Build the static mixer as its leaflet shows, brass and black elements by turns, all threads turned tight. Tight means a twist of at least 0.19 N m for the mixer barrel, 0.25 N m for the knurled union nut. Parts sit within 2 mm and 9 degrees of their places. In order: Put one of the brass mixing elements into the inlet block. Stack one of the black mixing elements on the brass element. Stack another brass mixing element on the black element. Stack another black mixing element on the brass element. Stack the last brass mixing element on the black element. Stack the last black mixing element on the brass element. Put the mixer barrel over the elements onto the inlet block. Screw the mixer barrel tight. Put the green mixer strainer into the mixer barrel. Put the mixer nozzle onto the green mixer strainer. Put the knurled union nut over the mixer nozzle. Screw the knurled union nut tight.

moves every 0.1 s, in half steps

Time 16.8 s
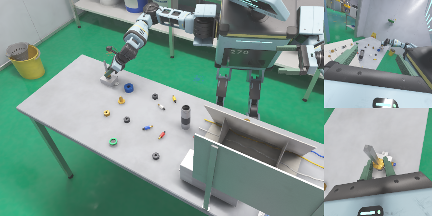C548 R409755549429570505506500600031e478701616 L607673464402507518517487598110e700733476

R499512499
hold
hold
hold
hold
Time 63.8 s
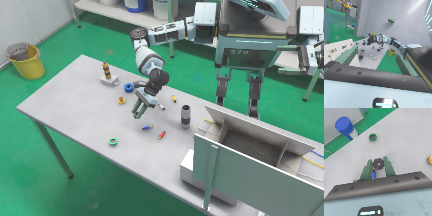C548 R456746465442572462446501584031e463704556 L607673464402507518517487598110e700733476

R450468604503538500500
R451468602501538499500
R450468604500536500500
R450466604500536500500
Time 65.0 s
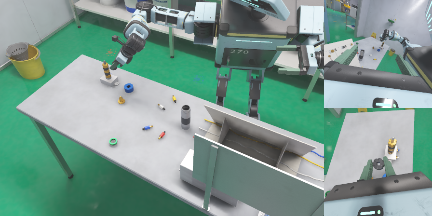C548 R424725533433573517525500597031e469689598 L607673464402507518517487598110e700733476

R459478585501530501500
R470486565500524500500
R480492545500518500500
R491496522
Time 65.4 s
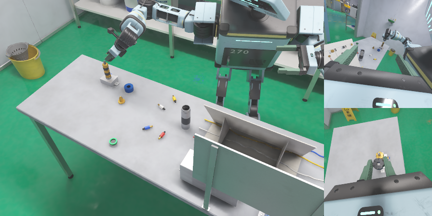C548 R418723545437572528541500591031e471687604 L607673464402507518517487598110e700733476

R496498507
R500500500500500500500
hold
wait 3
R483500506
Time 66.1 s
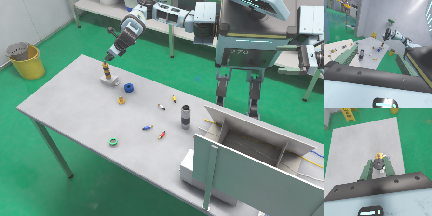C548 R418723545437572528541500591031e472687605 L607673464402507518517487598110e700733476

R467500515
R460502520e503504506
R461504518e503504506
R474512511e503500506
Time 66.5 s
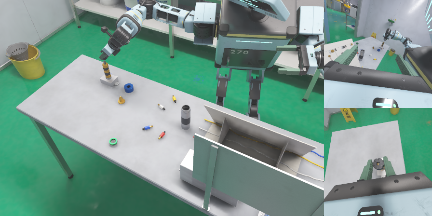C548 R409724550437573528541500591031e472687606 L607673464402507518517487598110e700733476

R489520506e502502504
R496522502
R497522500
R500524500
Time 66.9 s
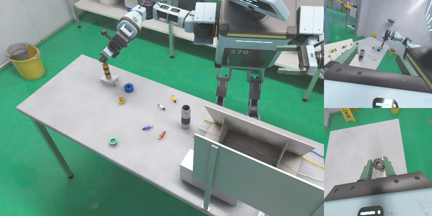C548 R408729550437572528541500591031e472687606 L607673464402507518517487598110e700733476

R503524500
R500524500
R497520500500500500523
R500510500
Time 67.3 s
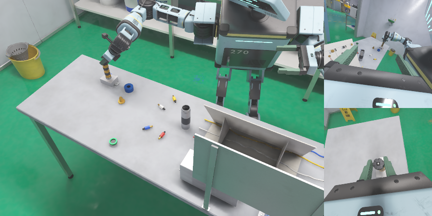C548 R409733550437572528541500591039e472687606 L607673464402507518517487598110e700733476

hold
R500502500
hold
hold
R514484494
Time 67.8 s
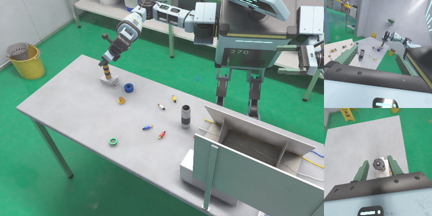C548 R409733550437572528541500591054e472687606 L607673464402507518517487598110e700733476

R528468488500498500513
R532466483
R530472479500496500500
R532480459501490499500
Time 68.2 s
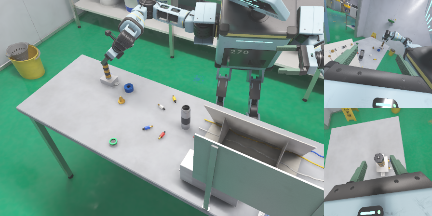C548 R415727546436572527539500592067e472687605 L607673464402507518517487598110e700733476

R537486436500482497500e485512472
R546494418500474497500e482516464
R553496407499468499500e481512458
R559500404499464499500e483510457
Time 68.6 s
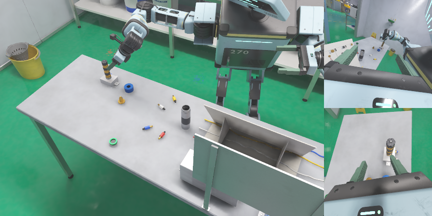C548 R425725529434573515521500598067e468689598 L607673464402507518517487598110e700733476

R563502406500464497500e483510454
R566502408500464497500e483514448
R570502410500464497500
R575504411500464497500
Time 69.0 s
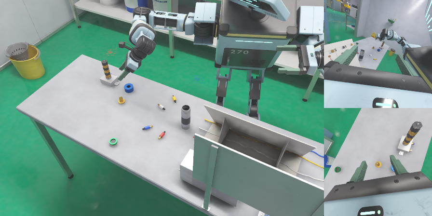C548 R440725509434575496494500600067e465692587 L607673464402507518517487598110e700733476

R576504415500464497500
R580502419500464497500
R583504422500464497500
R585504426500466497500
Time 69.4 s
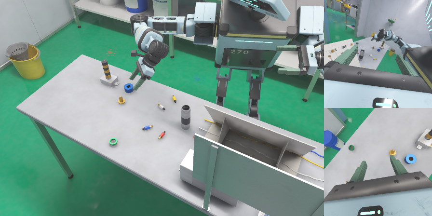C548 R457726491439576479467500594067e462695573 L607673464402507518517487598110e700733476

R589504430500466497500
R591502434501466499500
R595502438501466499500
R598502441501466496500e509510429
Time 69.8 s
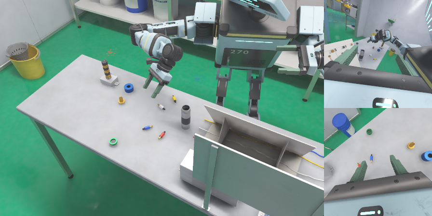C548 R478726476447577465444500583067e463699557 L607673464402507518517487598110e700733476

R601502444501466496500e513506427
R604502449501468499500e517506423
R604502455501468499500e523508423
R599500461501470499500
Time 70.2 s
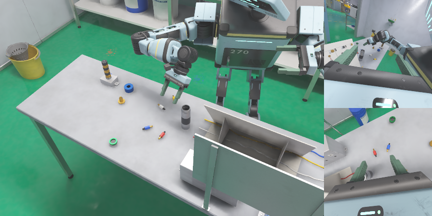C548 R500727465459578454425500566067e467701540 L607673464402507518517487598110e700733476

R588502470501474499500
R567502478501480499500
R546500486501486499500
R524500492500492500500
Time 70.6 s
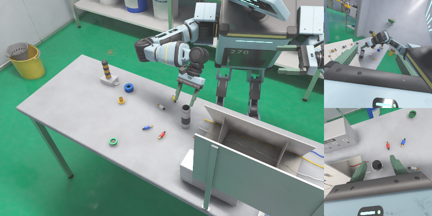C548 R515727460467579449416500554067e471702529 L607673464402507518517487598110e700733476

hold
hold
hold
hold
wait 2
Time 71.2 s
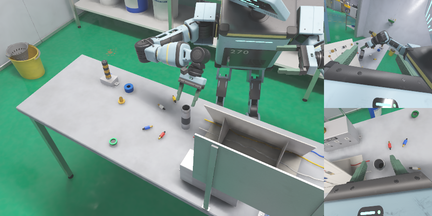C548 R516727460467579448415500553067e472702529 L607673464402507518517487598110e700733476

R497514494501506499500
R495530487501510499500
R495544487500508500500
R495554493
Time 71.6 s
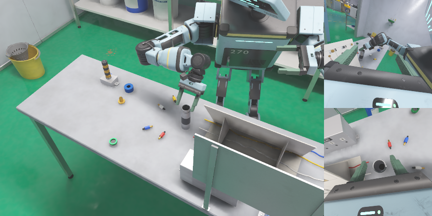C548 R515734457465579450418500557067e472705528 L607673464402507518517487598110e700733476

R499558499500502500500
R500556500
R501548499
R500536500
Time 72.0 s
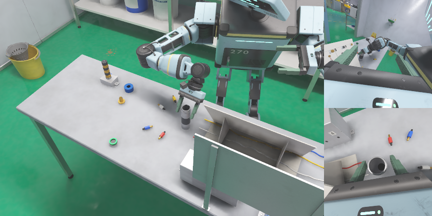C548 R515746457465580451418500558067e473711529 L607673464402507518517487598110e700733476

R500518500
hold
hold
R500500500500502500466
hold
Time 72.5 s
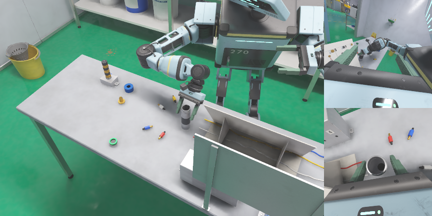C548 R515747457465580451419500558067e473712529 L607673464402507518517487598110e700733476

hold
hold
hold
hold
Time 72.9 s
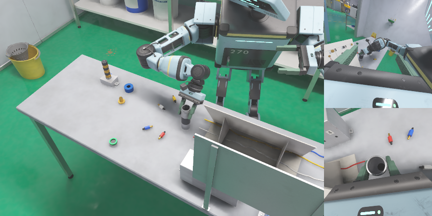C548 R515747457464580451419500558043e473712529 L607673464402507518517487598110e700733476

hold
hold
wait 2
R500484500e496484499
R496470502e494480500
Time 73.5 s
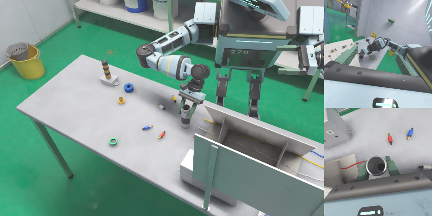C548 R515746457465580451419500558043e473711529 L607673464402507518517487598110e700733476

R483462506
R468462517
R443462529
R424466538497502500500
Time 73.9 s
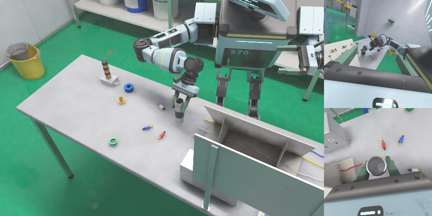C548 R506738462465580451419500559043e468706536 L607673464402507518517487598110e700733476

R413468547499504501500
R410466553500506500500
R413466556500506500500
R413468558499508501500
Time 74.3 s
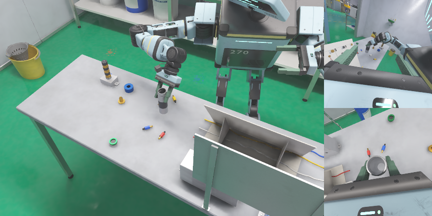C548 R486732473463579452421500562043e463700559 L607673464402507518517487598110e700733476

R413468564500510503500
R416466567501510501500
R418466568500512500500
R421466571500512500500
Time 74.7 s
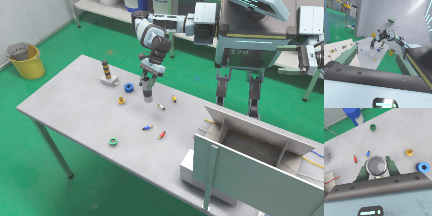C548 R468725488459579456427500568043e463693581 L607673464402507518517487598110e700733476

R425466575500514500500e522484591
R426464576499516501500
R431466578500516500500
R432466582500516500500
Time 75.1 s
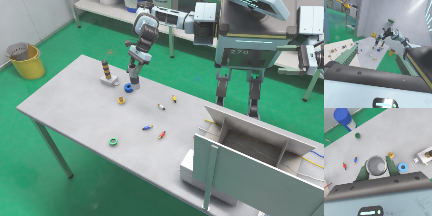C548 R452719505454580460435500576043e469689600 L607673464402507518517487598110e700733476

R437464586500518500500
R440464589501520501500
R444466590500522500500e535498554
R447466593499524501500e536502552
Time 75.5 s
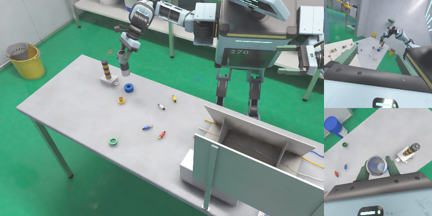C548 R438712524448580468448500585043e477687614 L607673464402507518517487598110e700733476

R453466595499526501500e537498548
R457468599500526500500e539496547
R464472595500526500500e535494538
R471478585501526501500e532496536
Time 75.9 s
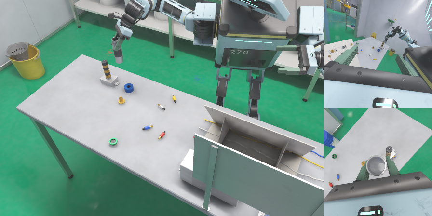C548 R429706545443579479466500594043e485687624 L607673464402507518517487598110e700733476

R481486567501522501500
R489490544500514500500
R494494521500508500500
hold
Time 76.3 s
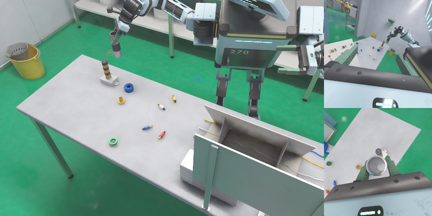C548 R426705553441579485475500597043e490686628 L607673464402507518517487598110e700733476

hold
R503496500
hold
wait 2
R483496495
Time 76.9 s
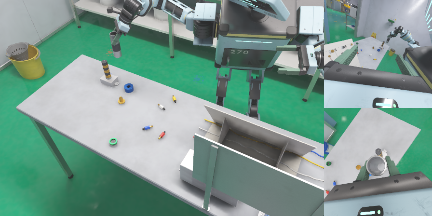C548 R426705553441579485475500597043e490686628 L607673464402507518517487598110e700733476

R463496490
R451498485
R450498483
R450496486e474506473
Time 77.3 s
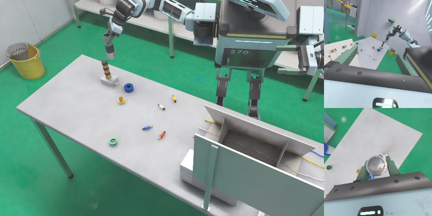C548 R416705550441579485475500597043e485685623 L607673464402507518517487598110e700733476

R451496488
R461502489
R474508492
R490514496
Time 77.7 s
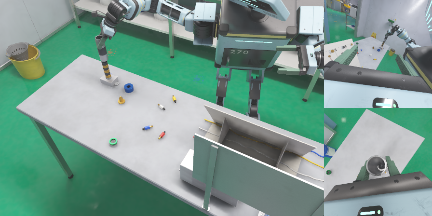C548 R408706548441579485475500597043e480686618 L607673464402507518517487598110e700733476

R499518499
R501520501
R501518501
hold
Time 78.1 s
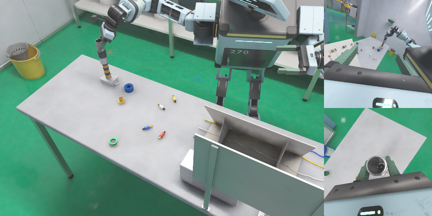C548 R407711548441579485475500597043e481686619 L607673464402507518517487598110e700733476

R503498500
hold
hold
R503518500
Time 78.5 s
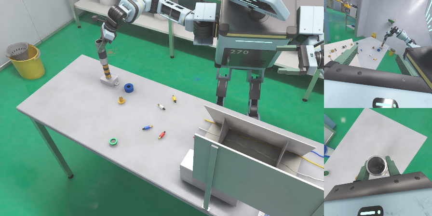C548 R407712548441579485475500597043e481686619 L607673464402507518517487598110e700733476

R501540501
R501550501e505514507
R501550501
R501554501
